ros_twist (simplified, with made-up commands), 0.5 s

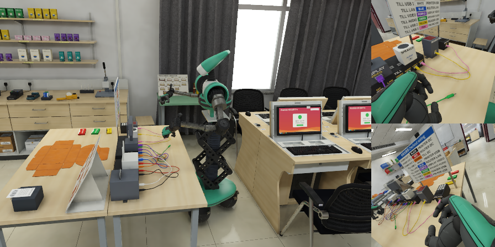R 397 -294 215, -13 91 -40, 99 14 0, 9, tips 17 30 106, 18 65 108, 7 43 74, -10 40 66, -21 39 59. L 399 328 132, -27 -45 -85, -86 50 1, 10, tips 17 -29 107, 18 -65 108, 6 -43 74, -10 -40 66, -22 -39 60. Base. Camera 566 2190 934, -14 -93 -35, -99 14 3

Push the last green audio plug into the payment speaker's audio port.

right_twist: {linear: {x: 0.000, y: 0.000, z: 0.000}, angular: {x: 0.00, y: 0.00, z: 0.00}}
right_gripper: {position: 0.009}
right_thumb: {thumb_x: 0.000, thumb_y: 0.000, thumb_z: 0.000}
right_index: {index_x: 0.000, index_y: 0.000, index_z: 0.000}
right_middle: {middle_x: 0.000, middle_y: 0.000, middle_z: 0.000}
right_ring: {ring_x: 0.000, ring_y: 0.000, ring_z: 0.000}
right_little: {little_x: 0.000, little_y: 0.000, little_z: 0.000}
left_twist: {linear: {x: 0.000, y: 0.000, z: 0.000}, angular: {x: 0.00, y: 0.00, z: 0.00}}
left_gripper: {position: 0.010}
left_thumb: {thumb_x: 0.000, thumb_y: 0.000, thumb_z: 0.000}
left_index: {index_x: 0.000, index_y: 0.000, index_z: 0.000}
left_middle: {middle_x: 0.000, middle_y: 0.000, middle_z: 0.000}
left_ring: {ring_x: 0.000, ring_y: 0.000, ring_z: 0.000}
left_little: {little_x: 0.000, little_y: 0.000, little_z: 0.000}
cmd_vel: {linear: {x: 0.000, y: -0.150}, angular: {z: 0.000}}
